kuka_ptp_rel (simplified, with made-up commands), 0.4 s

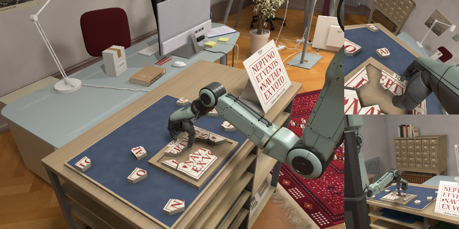R joints 26 2 108 2 -73 -4, 544 -201 58, 0 0 -100, 92 -39 0, 34, tips 20 19 149, 20 92 150, 8 53 76, -13 51 67. Torso joints 751. Base. Camera 275 681 777, 27 -79 -55, -96 -29 -5

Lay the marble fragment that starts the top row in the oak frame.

PTP_REL {A1 -7.17, A2 -4.64, A3 8.35, A4 0.16, A5 -3.51, A6 -0.18}
GRIP(43.3)
SET_thumb({thumb_x -0.1, thumb_y -3.1, thumb_z -0.7})
SET_index({index_x 0.0, index_y 3.7, index_z 0.0})
SET_middle({middle_x 0.0, middle_y 0.5, middle_z 8.9})
SET_ring({ring_x 0.1, ring_y -1.8, ring_z 8.5})
